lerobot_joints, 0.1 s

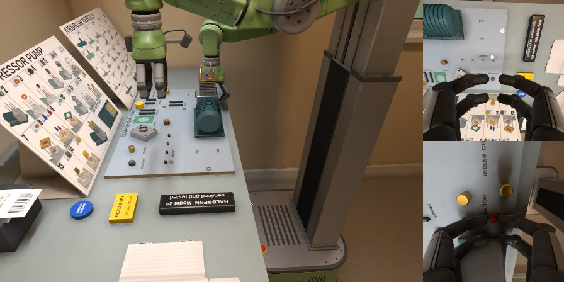R joints -15 -41 55 70 158 98 -16, 338 -96 817, 0 14 -99, -100 0 0, 15, tips 18 -15 131, 18 16 131, -18 15 131, -18 -15 130. L joints 6 -17 74 53 125 142 30, 489 238 1010, 0 0 -100, -1 100 0, 14, tips 18 15 131, 18 -15 131, -18 -15 130, -18 15 131. Torso joints 829. Base. Camera 390 846 1278, -4 -83 -55, -100 5 0
{"right_j1.pos": -14.6, "right_j2.pos": -41.2, "right_j3.pos": 55.4, "right_j4.pos": 69.6, "right_j5.pos": 157.6, "right_j6.pos": 98.3, "right_j7.pos": -16.3, "right_grip.pos": 12, "right_thumb_x.pos": 18.3, "right_thumb_y.pos": -15.5, "right_thumb_z.pos": 130.8, "right_index_x.pos": 18.4, "right_index_y.pos": 15.6, "right_index_z.pos": 130.6, "right_middle_x.pos": -18.4, "right_middle_y.pos": 15.2, "right_middle_z.pos": 130.7, "right_ring_x.pos": -18.4, "right_ring_y.pos": -15.3, "right_ring_z.pos": 130.5, "left_j1.pos": 5.5, "left_j2.pos": -17.3, "left_j3.pos": 74.0, "left_j4.pos": 53.3, "left_j5.pos": 124.6, "left_j6.pos": 141.8, "left_j7.pos": 29.6, "left_grip.pos": 11, "left_thumb_x.pos": 18.4, "left_thumb_y.pos": 15.1, "left_thumb_z.pos": 130.8, "left_index_x.pos": 18.4, "left_index_y.pos": -14.9, "left_index_z.pos": 130.7, "left_middle_x.pos": -18.4, "left_middle_y.pos": -15.1, "left_middle_z.pos": 130.4, "left_ring_x.pos": -18.4, "left_ring_y.pos": 14.8, "left_ring_z.pos": 130.6, "t1.pos": 829.0, "forward.pos": 0.0, "left.pos": 0.0, "turn_left.pos": 0.0}

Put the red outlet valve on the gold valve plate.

{"right_j1.pos": -14.6, "right_j2.pos": -41.2, "right_j3.pos": 55.4, "right_j4.pos": 69.6, "right_j5.pos": 157.6, "right_j6.pos": 98.3, "right_j7.pos": -16.3, "right_grip.pos": 5, "right_thumb_x.pos": 18.3, "right_thumb_y.pos": -10.5, "right_thumb_z.pos": 130.8, "right_index_x.pos": 18.4, "right_index_y.pos": 10.6, "right_index_z.pos": 130.6, "right_middle_x.pos": -18.4, "right_middle_y.pos": 10.2, "right_middle_z.pos": 130.7, "right_ring_x.pos": -18.4, "right_ring_y.pos": -10.3, "right_ring_z.pos": 130.5, "left_j1.pos": 5.5, "left_j2.pos": -17.3, "left_j3.pos": 74.0, "left_j4.pos": 53.3, "left_j5.pos": 124.6, "left_j6.pos": 141.8, "left_j7.pos": 29.6, "left_grip.pos": 11, "left_thumb_x.pos": 18.4, "left_thumb_y.pos": 15.1, "left_thumb_z.pos": 130.7, "left_index_x.pos": 18.4, "left_index_y.pos": -15.0, "left_index_z.pos": 130.6, "left_middle_x.pos": -18.4, "left_middle_y.pos": -15.2, "left_middle_z.pos": 130.3, "left_ring_x.pos": -18.4, "left_ring_y.pos": 15.1, "left_ring_z.pos": 130.7, "t1.pos": 829.0, "forward.pos": -0.1, "left.pos": -0.1, "turn_left.pos": 0.0}
